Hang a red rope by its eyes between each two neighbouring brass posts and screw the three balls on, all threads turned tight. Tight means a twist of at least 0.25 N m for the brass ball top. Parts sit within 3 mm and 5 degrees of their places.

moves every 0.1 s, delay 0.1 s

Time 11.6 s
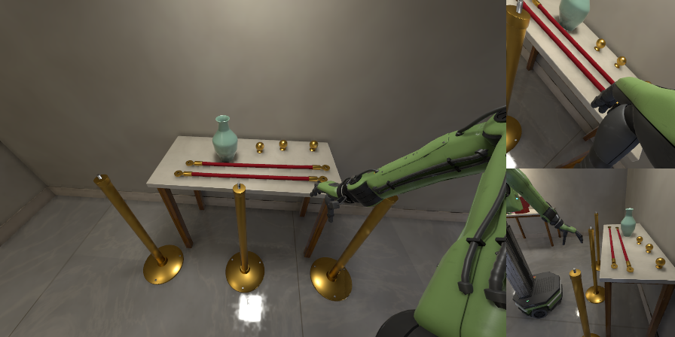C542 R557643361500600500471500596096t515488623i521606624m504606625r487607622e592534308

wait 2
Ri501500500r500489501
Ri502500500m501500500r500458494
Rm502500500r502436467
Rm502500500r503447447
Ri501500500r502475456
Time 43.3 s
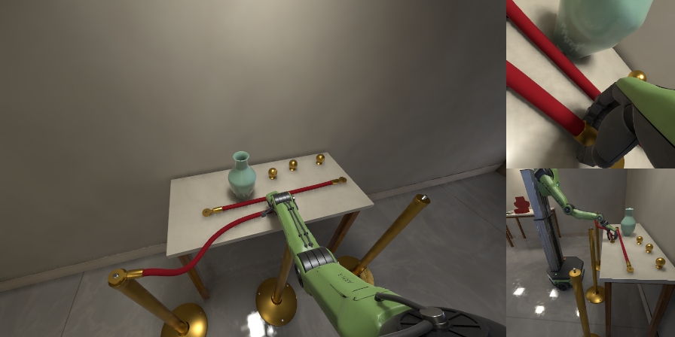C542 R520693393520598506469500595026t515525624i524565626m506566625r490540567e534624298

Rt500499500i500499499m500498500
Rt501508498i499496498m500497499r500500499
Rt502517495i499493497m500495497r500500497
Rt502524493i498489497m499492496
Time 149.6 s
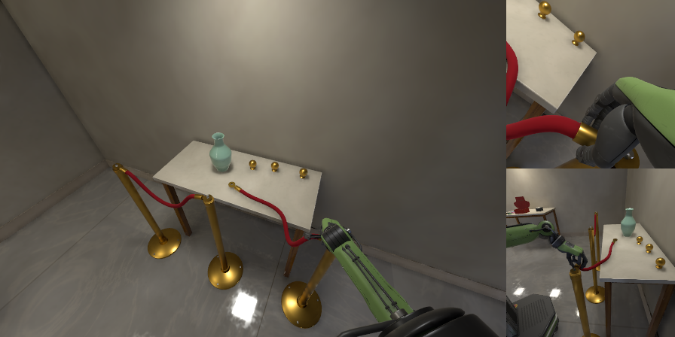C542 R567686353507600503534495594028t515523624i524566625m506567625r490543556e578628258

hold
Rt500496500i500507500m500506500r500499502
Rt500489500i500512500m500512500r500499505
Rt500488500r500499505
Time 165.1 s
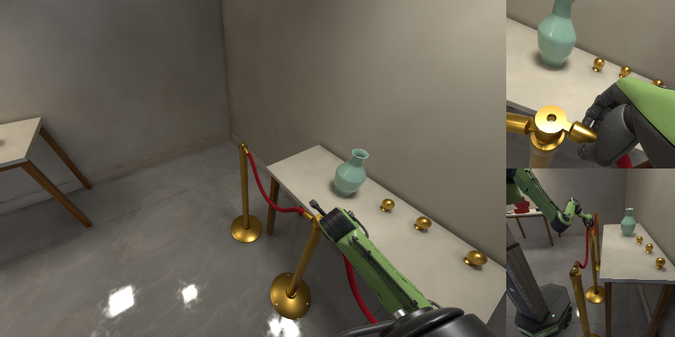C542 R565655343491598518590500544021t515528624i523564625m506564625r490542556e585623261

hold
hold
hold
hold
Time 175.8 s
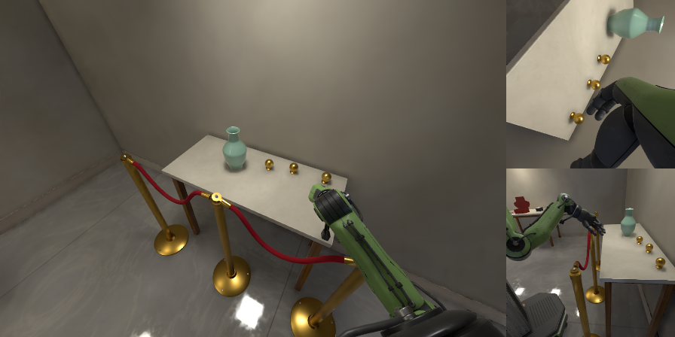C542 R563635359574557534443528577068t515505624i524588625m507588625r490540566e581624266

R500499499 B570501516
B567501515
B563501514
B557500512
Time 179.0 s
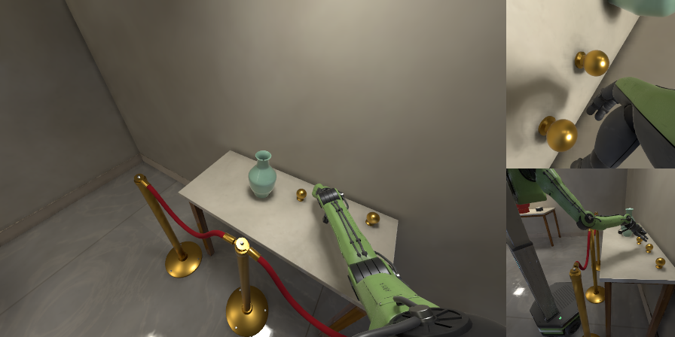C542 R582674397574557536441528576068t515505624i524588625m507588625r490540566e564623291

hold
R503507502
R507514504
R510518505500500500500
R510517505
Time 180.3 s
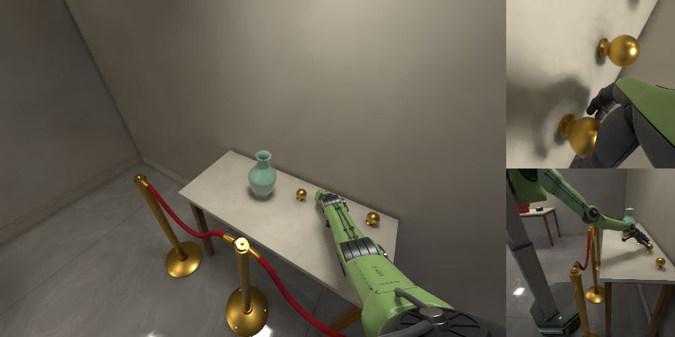C542 R588686400574557536441528576068t515505624i524588625m507588625r490540566e559618302

R500500500
hold
Rt500505500i500494500m500495500
hold
Rt500505500i500494500m500495500
Rt500505500i500495500m500495500
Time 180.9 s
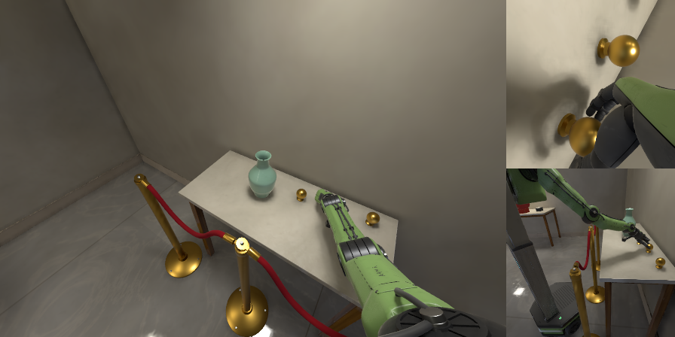C542 R588686400574557536441528576061t515509624i524584625m507585625r490540566e559617302

Rt500505500i500495500m500495500
Ri500495500m500495500
Rt500504500i500495500m500495500
Rt500504500i500495500m500495500
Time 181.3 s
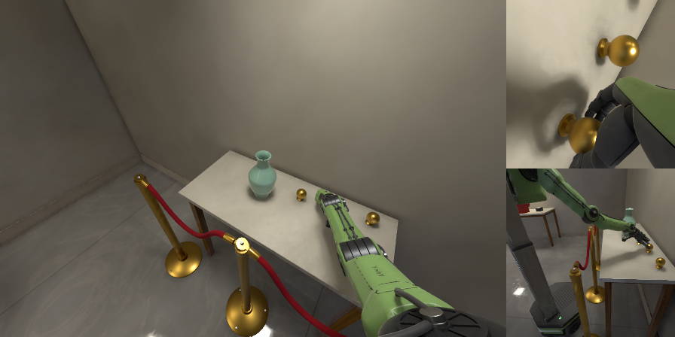C542 R588686400574557536441528576050t515514624i524578625m507579625r490540566e559617302

Rt500499500i500495500m500495500
Rt500502500i500499500m500499500
Rt500509499i499497500m500497499r500500499
Rt501517498i499496499m500495498r500500497
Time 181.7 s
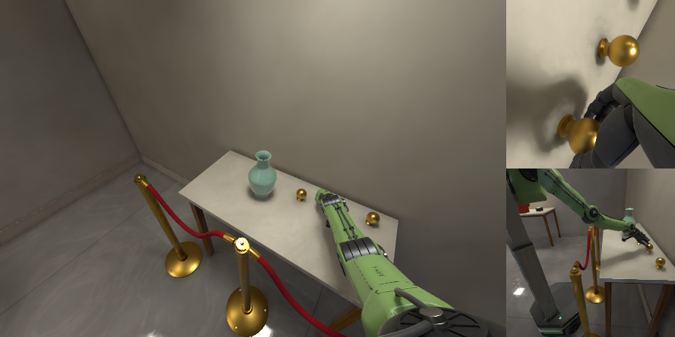C542 R588686400574557536441528576047t515513624i524574625m507575626r490540566e559617302

R500495500t501518498i499494499m500493498
R500487500500501499500t501517497i499491498m500491497r500500497
R498473500r500500497
R495460499500501498500
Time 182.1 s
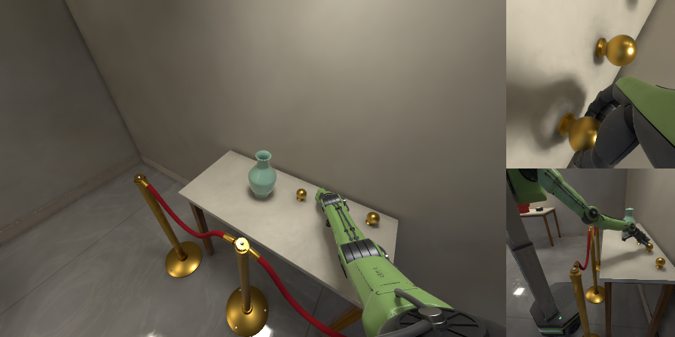C542 R588683400574557535442529576043t516517624i524575625m507575625r490540562e561619298

R484452497500498497500m499492498r500500497
R469451495499495496500
R454458493498492496500r500501497
R444467492498489497500
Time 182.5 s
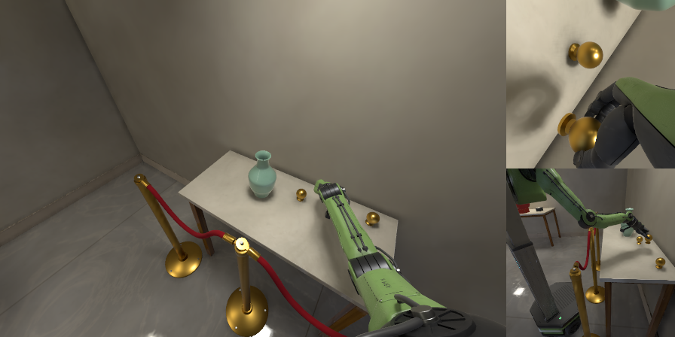C542 R582667399575554537441531574043t516516624i523575625m506575625r490540559e564622293

R438475491498487498500
R437479490498487499500r500501499
R437479490499487500500
R436479490500487501500
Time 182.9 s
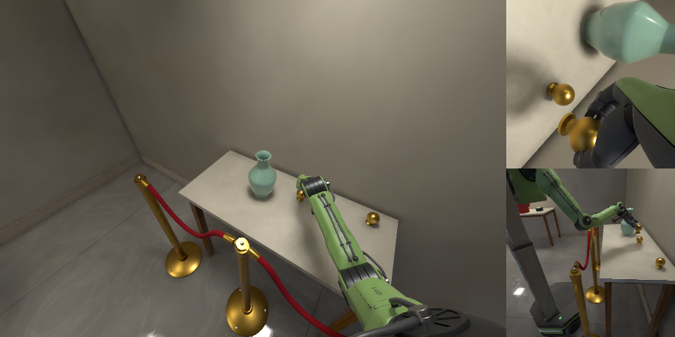C542 R558655396570553548430535563043t516516624i523575625m506575625r490541557e557627289

R437479490500487502500r500501499
R437479491500487502500
R437479491500487502500
R437480490501487503500
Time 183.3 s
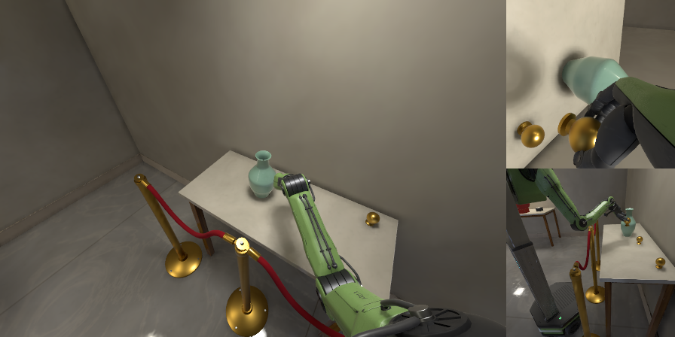C542 R532647392559555560419534548043t516516624i523575625m506575625r490543556e543631288

R439480490501487503500
R441480491500487503500
R447482492500488503500t499516497
R455486493500490502500
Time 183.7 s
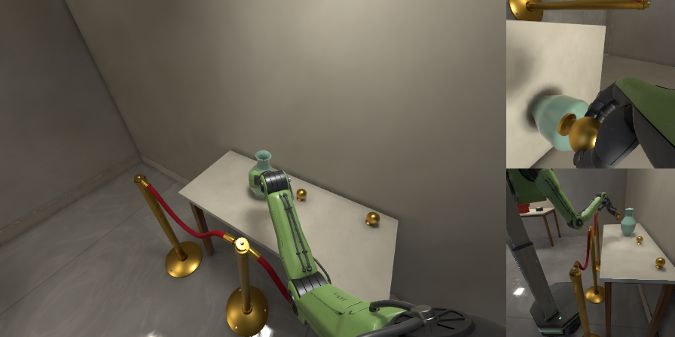C542 R503638388542557571409530530043t516516624i523575625m506575625r490543556e523631287

R470490495500493502500
R485495497
hold
hold
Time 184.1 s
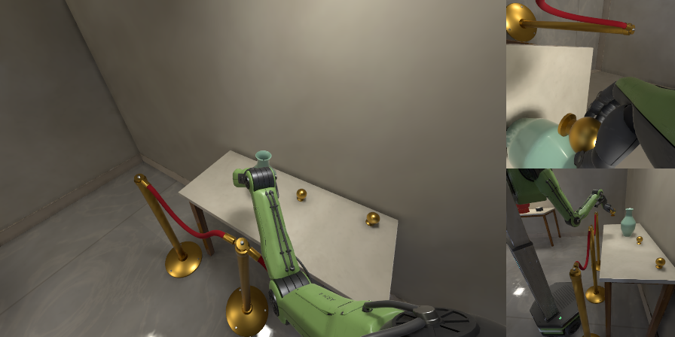C542 R493634386535557574407528523043t515516624i523575625m506575625r490543556e518630286

hold
hold
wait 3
B499500497
B495500490
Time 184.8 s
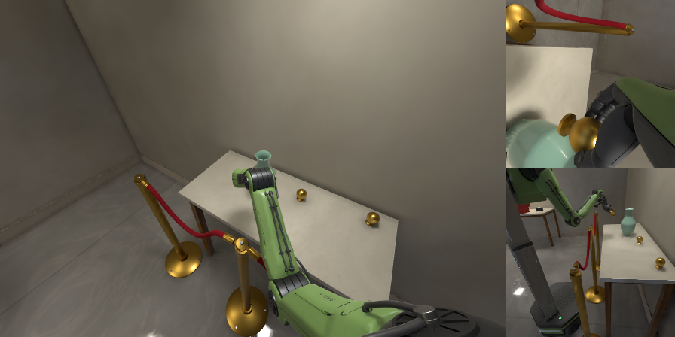C542 R492635386535558574407528523043t515516624i523575625m506575625r490543556e517630286

B489500479
R501499498 B483500467
R502498497 B477501456
B472501446
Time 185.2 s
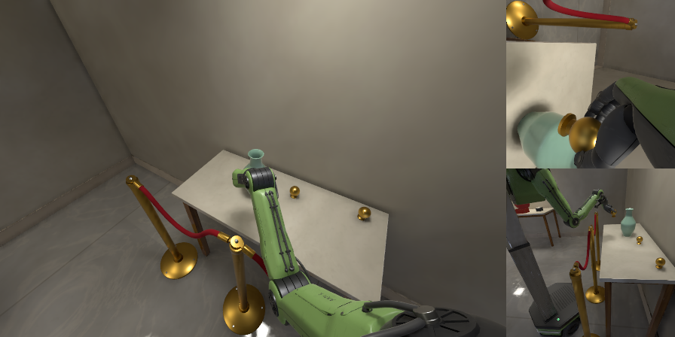C542 R493635386535558574407528523043t515516624i523575625m506575625r490543556e518630286

R501499499 B468502438
B464502432
R501499499 B461503426
B459503422
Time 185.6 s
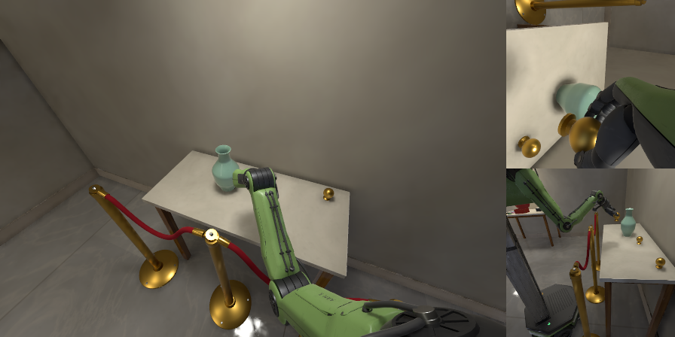C542 R493635386535558574407528523043t515516624i523575625m506575625r490543556e520630283

B457503418
B456503418
B456503417
B458503419
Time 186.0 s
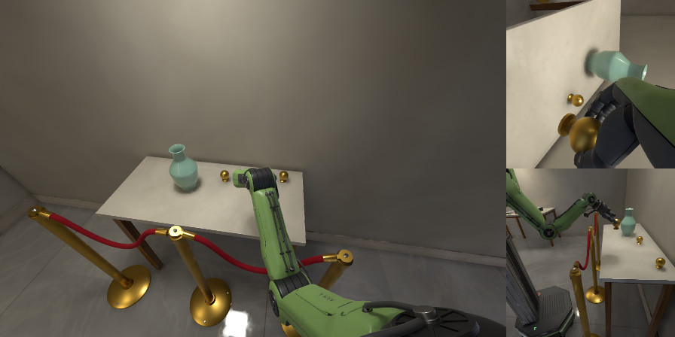C542 R493635386535558574407528523043t515516624i523575625m506575625r490543556e517630286

B460503424
B463503429
B466503436
B470502444
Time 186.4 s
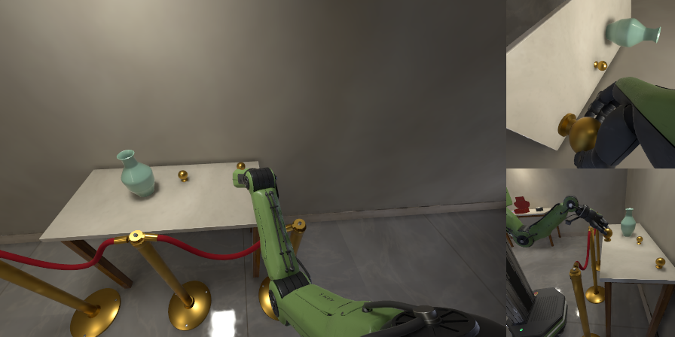C542 R493635386535558574407528523043t515516624i523575625m506575625r490543556e517630286

B475502454
R499500501 B480501464
B486501473
R498500501 B492501485
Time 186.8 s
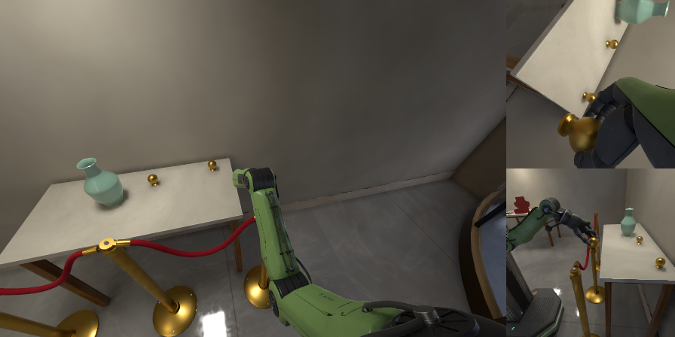C542 R493634386535557574407528523043t515516624i523575625m506575625r490543556e517630287

R498500501 B496501491
B494501487
Rt501517497m501493499 B489501478
B488501477
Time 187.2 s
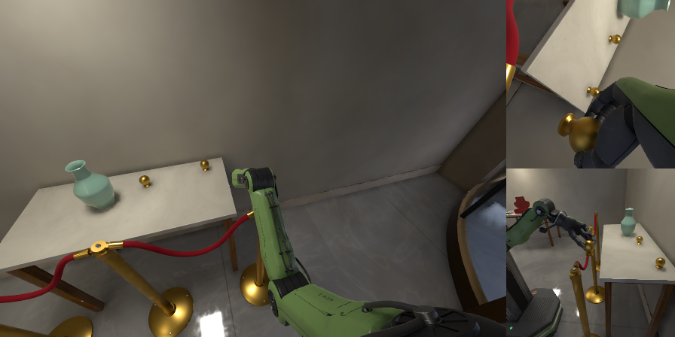C542 R492635386535558574407528522043t515516624i523575625m506575625r490543556e517630286

B493501488
hold
hold
hold
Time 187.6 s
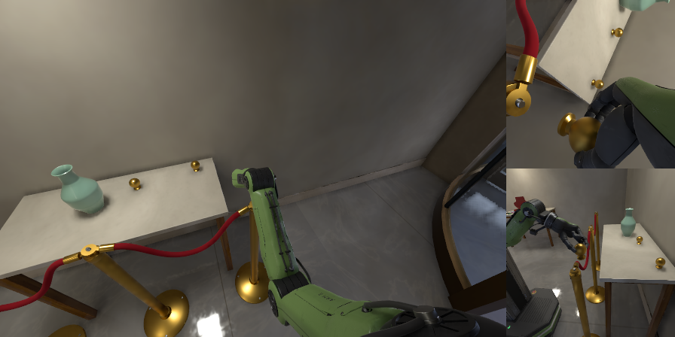C542 R492634387535557574407527523043t515516624i524575625m507575625r490543556e516630287

hold
hold
hold
hold
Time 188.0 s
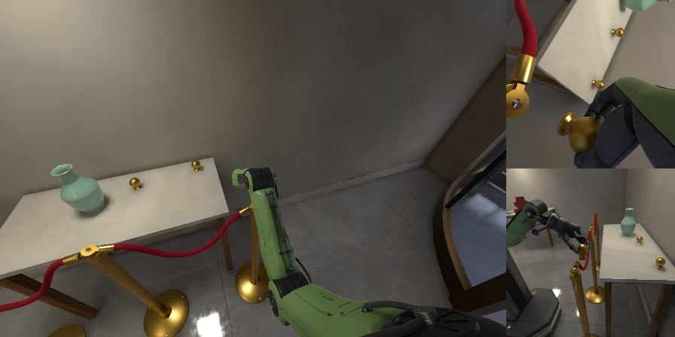C542 R492634386535558574407528523043t515516624i524575625m507575625r490543556e517630287

R500501499 B500500500
R504504490499500499500
R509509480
R510516477498500499500
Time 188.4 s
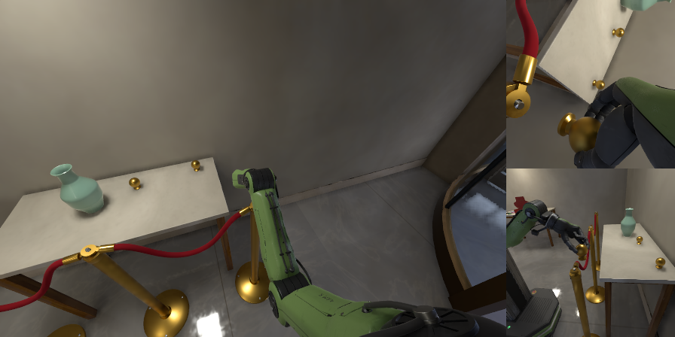C542 R493635385535558574407528522043t515516624i524575625m507575625r490543556e518630285

R509522479
R505524488499500499500
R502521495
R501512500
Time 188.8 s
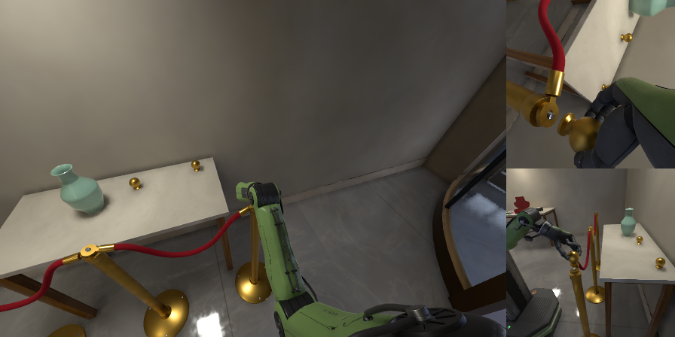C542 R496644377536559572407530522043t515516624i524575625m507575625r490543556e520635276

R500504500
hold
hold
hold
R501502498502500500500
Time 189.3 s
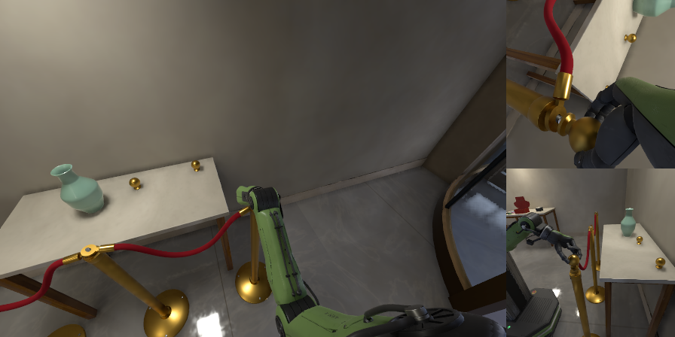C542 R496647377536559572407530522043t515516624i524575625m507575625r490543556e521635275

R501504496504500501500
R501505496504500501500t502517497m499492498
R500504498
R500505499
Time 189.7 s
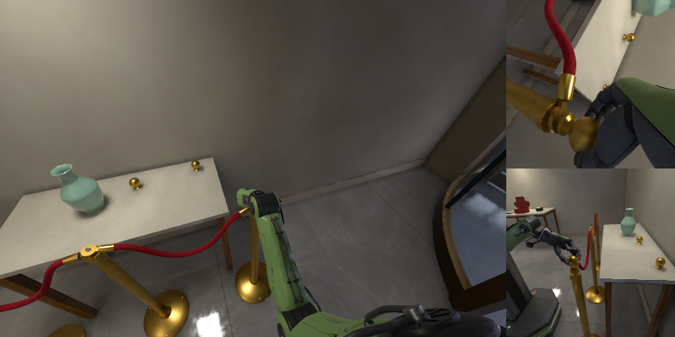C542 R497648376536556575407528523043t515516624i524575625m506575625r490543556e522636272

R500504500
R500504500
R500504500
R500505500
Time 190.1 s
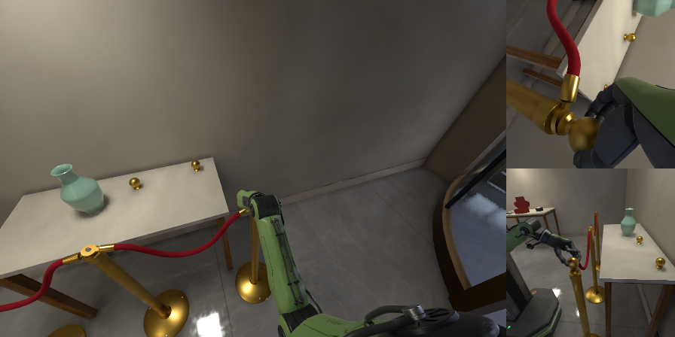C542 R497650376536556575407528523043t516517624i523575625m506575625r490543556e522637271

R500504500
hold
hold
hold
R500504500
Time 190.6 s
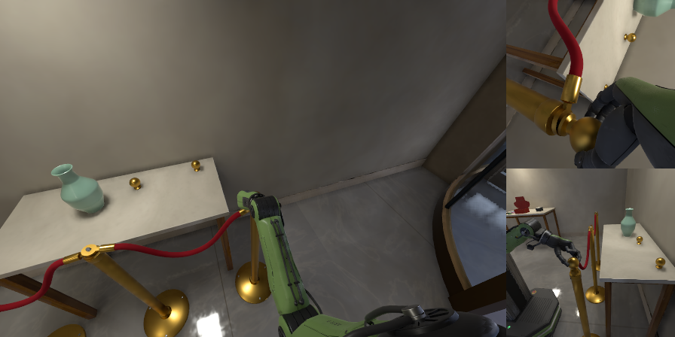C542 R497651376536555575407528523043t514517624i523575625m506575625r490543556e522637271

R500504500500500500500
R500505500
hold
R500505500
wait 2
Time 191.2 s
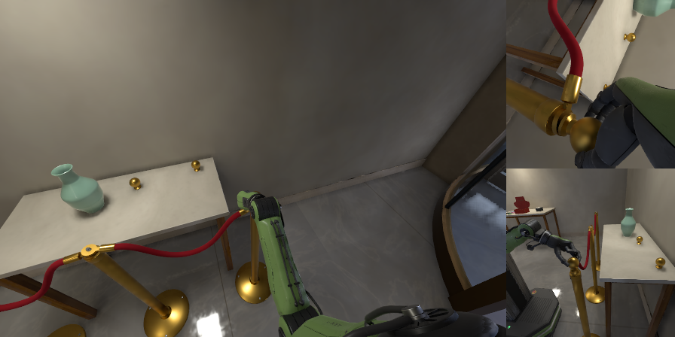C542 R497651376536555576407528524043t514516624i523575625m506575625r490543556e522637271

R501505500500501501500
hold
hold
Rt505517497
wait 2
R501505500500500500500
R501504500500501501500
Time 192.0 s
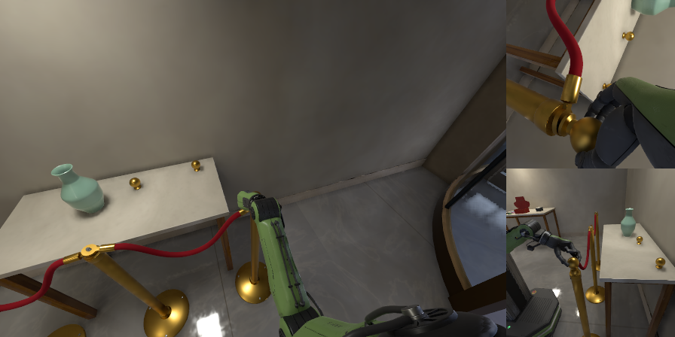C542 R497651376536554576407527525043t514517624i523575625m506575625r490543556e523637270

R501505500
hold
hold
Rt506517498
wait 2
R501502500
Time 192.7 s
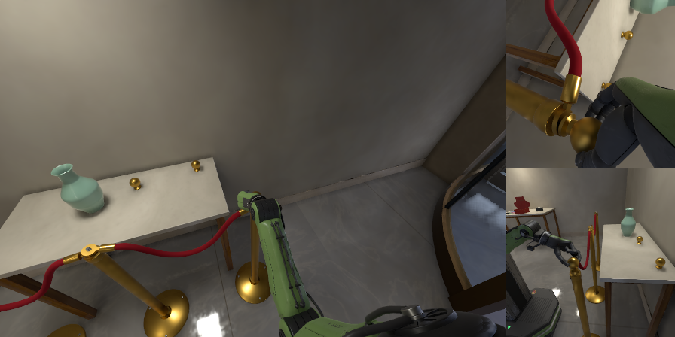C542 R497651376536554576407526525043t513517624i523575625m506576625r490543556e523637270

R501499500
R501497501
R500495500
R500493500
